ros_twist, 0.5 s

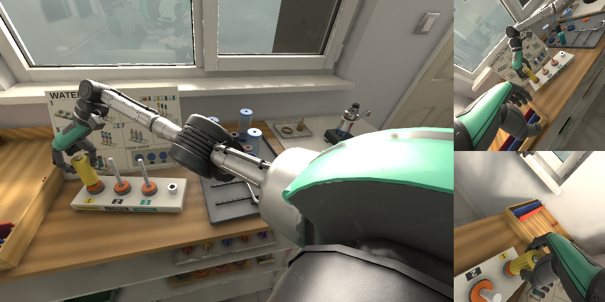R 650 -66 136, 0 0 -100, 27 96 1, 31, tips 16 24 124, 23 70 125, 6 70 125, -10 42 56, -22 41 51. L 495 154 262, -1 0 -100, -58 81 0, 50, tips 15 -14 124, 21 -79 125, 4 -79 125, -12 -80 122, -27 -82 109. Base. Head -45 37. Camera 92 -62 541, 52 -57 -64, -71 -70 5

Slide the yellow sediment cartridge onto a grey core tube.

right_twist: {linear: {x: 0.000, y: 0.001, z: -0.035}, angular: {x: 0.00, y: 0.00, z: 0.00}}
right_gripper: {position: 0.016}
right_thumb: {thumb_x: 0.000, thumb_y: 0.000, thumb_z: 0.000}
right_index: {index_x: 0.000, index_y: 0.000, index_z: 0.000}
right_middle: {middle_x: 0.000, middle_y: 0.000, middle_z: 0.000}
right_ring: {ring_x: 0.000, ring_y: 0.000, ring_z: 0.000}
right_little: {little_x: 0.000, little_y: 0.000, little_z: 0.000}
left_twist: {linear: {x: 0.000, y: 0.000, z: 0.000}, angular: {x: 0.00, y: 0.00, z: 0.00}}
left_gripper: {position: 0.050}
left_thumb: {thumb_x: 0.000, thumb_y: 0.000, thumb_z: 0.000}
left_index: {index_x: 0.000, index_y: 0.000, index_z: 0.000}
left_middle: {middle_x: 0.000, middle_y: 0.000, middle_z: 0.000}
left_ring: {ring_x: 0.000, ring_y: 0.000, ring_z: 0.000}
left_little: {little_x: 0.000, little_y: 0.000, little_z: 0.000}
cmd_vel: {linear: {x: 0.000, y: 0.000}, angular: {z: 0.000}}
head: {pan: 0.00, tilt: 0.00}
